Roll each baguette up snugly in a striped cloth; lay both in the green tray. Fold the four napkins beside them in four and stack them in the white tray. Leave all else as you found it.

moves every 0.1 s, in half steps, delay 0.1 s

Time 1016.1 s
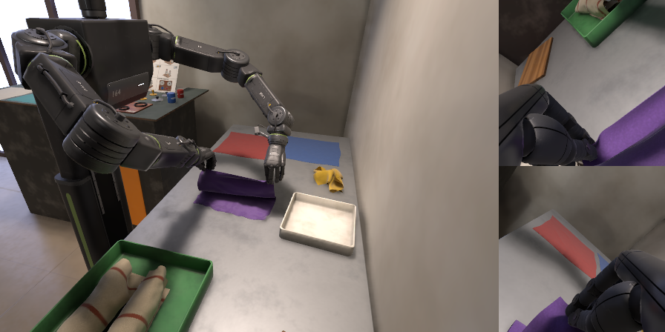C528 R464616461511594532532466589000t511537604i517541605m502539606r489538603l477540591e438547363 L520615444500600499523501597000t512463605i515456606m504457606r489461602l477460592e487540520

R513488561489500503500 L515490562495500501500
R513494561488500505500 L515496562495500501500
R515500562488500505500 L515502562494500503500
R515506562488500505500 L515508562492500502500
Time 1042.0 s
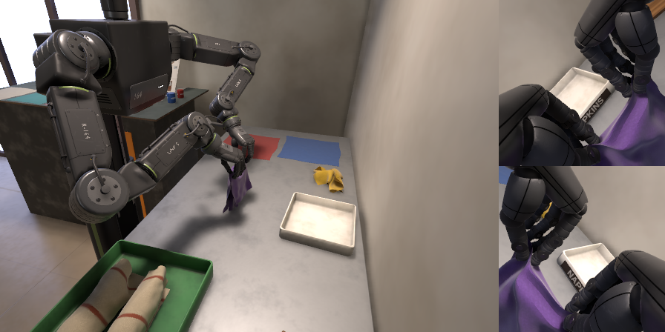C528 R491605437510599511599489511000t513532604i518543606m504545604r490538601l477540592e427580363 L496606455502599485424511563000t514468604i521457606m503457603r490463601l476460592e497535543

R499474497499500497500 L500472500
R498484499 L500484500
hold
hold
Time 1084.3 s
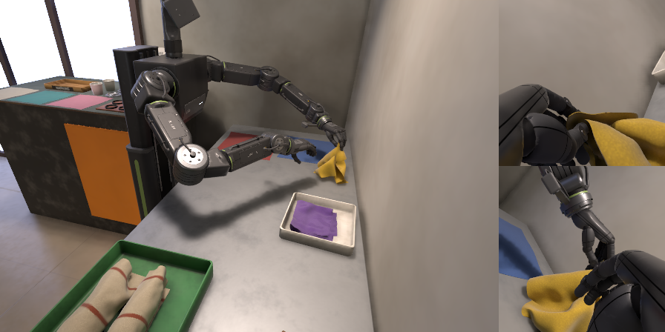C528 R556618490542586527572450547039t513514604i518565605m503566605r489566602l477568592e460593423 L593616507525586455458551575000t518444595i518435606m504464603r489462602l477460591e523565592

L499486506507500504500
L498490503
hold
L497496501502500501500
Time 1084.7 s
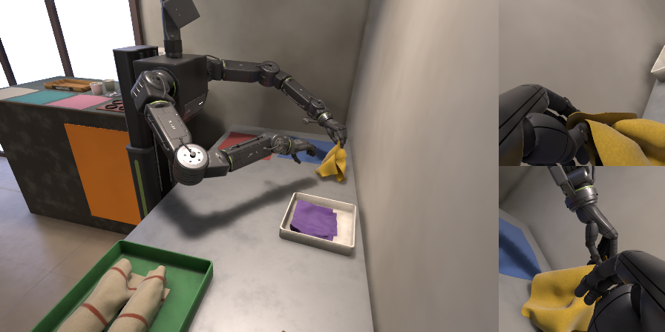C528 R556618490542586527572450547039t513514604i518565605m503566605r489566602l477568592e460593423 L593614508523588458457548577000t518444595i518435606m504464603r489462602l477460591e524559592

hold
hold
hold
hold
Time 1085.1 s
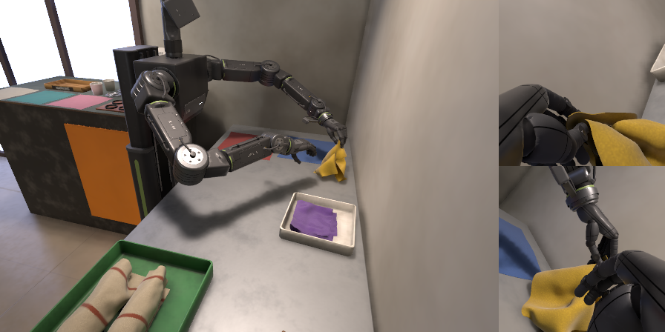C528 R556618490542586527572450547039t513514604i518565605m503566605r489566602l477568592e460593423 L593613508523588459457547577000t518444595i518435606m504464603r489462602l477460591e524558591

hold
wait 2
R499490502 L497490501
R499474502e504478500 L497474501e500480496
R497454501e504458500 L497454501e500460496
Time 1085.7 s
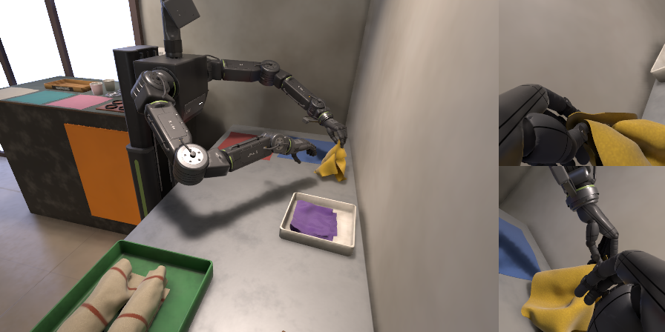C528 R556618490542587527572450547039t513514604i518565605m503566605r489566602l477568592e460593423 L593613508523588459457547577000t518444595i518435606m504464603r489462602l477460591e524558591

R497438501e503442499 L497436501e500444496
R497434501e504438500 L497434501e500440496
R497438501e504440500 L497438501e500444496
R498444499e503444502 L497444501e500448496
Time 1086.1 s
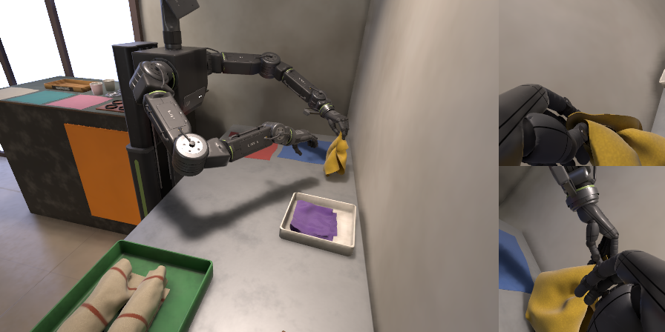C528 R556608490542586528572450547039t513514604i518565605m503566605r489566602l477568592e460585423 L593603508523588459457547577000t518444595i518435606m504464603r489462602l477460591e524550592

R498448499e502446501 L497446501e500450496
R497456501e501450503 L497454501e501458494
R497470501e502464504 L497470501e501472494
Re502480504
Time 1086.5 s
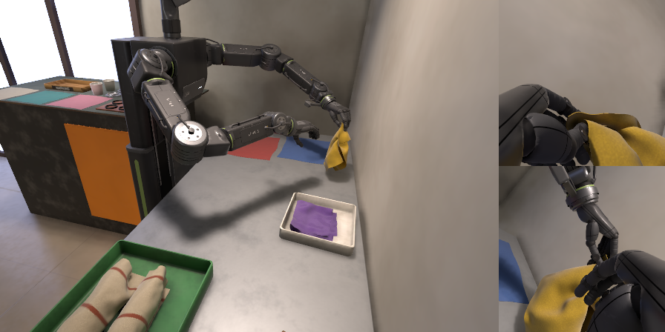C528 R556600490542586527572450547039t513514604i518565605m503566605r489566602l477568592e460576423 L593595508523588459457547577000t518444595i518435606m504464603r489462602l477460591e524541592

hold
hold
hold
hold
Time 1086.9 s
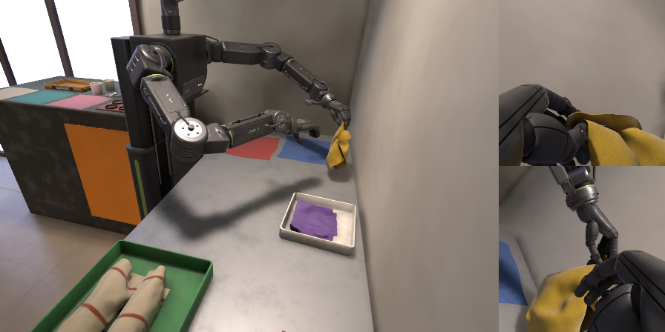C528 R556599490542587527572450547039t513514604i518565605m503566605r489566602l477568592e460574423 L593594508523588459457547577000t518444595i518435606m504464603r489462602l477460591e524539591

hold
R491498499501500498500 L495492501
R484500495502502497500 L491488499
R472502488503502495500 L485480498498500499500
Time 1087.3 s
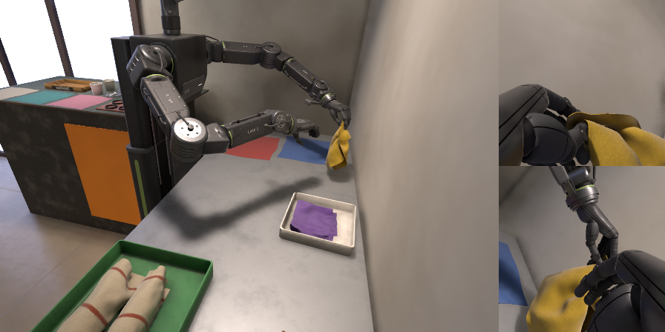C528 R556599490542586528572449547039t513514604i518565605m503566605r489566602l477568592e460574423 L593594508523588459457547577000t518444595i518435606m504464603r489462602l477460591e524539591

R462504482505504491500 L478472498
R447506476507504488500 L470460499
R437506472509504484500 L464452498498500499500
R429508467510504483500 L461448495497500498500
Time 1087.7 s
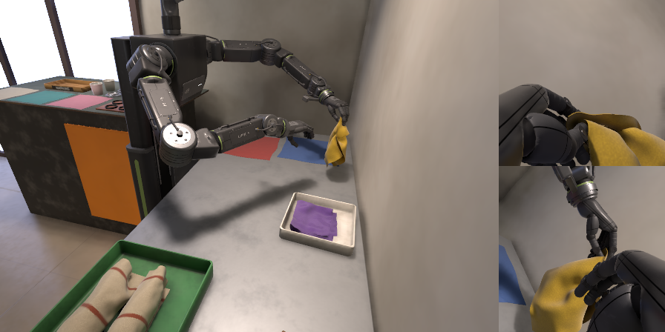C528 R549600487547583529570444544039t513514604i518565605m503566605r489566602l477568592e453577421 L590589507523588458457548577000t518444595i518435606m504464603r489462602l477460591e523535594

R425510465510506483500 L460444497
R425510465513506482500 L458446496
R427510466515508483500 L458448496498502499500
R434510470517510487500 L456454495
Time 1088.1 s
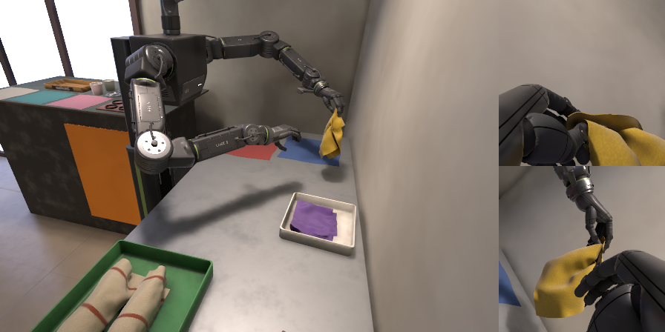C528 R538601481556576533566435538039t513514604i518565605m503566605r489566602l477568592e437581418 L583580506524587457457549576000t518444595i518435606m504464603r489462602l477460591e522528598

R438510475522512490500 L455462497498500499500
R447508480527514493500 L454470496498500499500
R452508483533516496500 L452476495
R457506486535518500500 L450480494
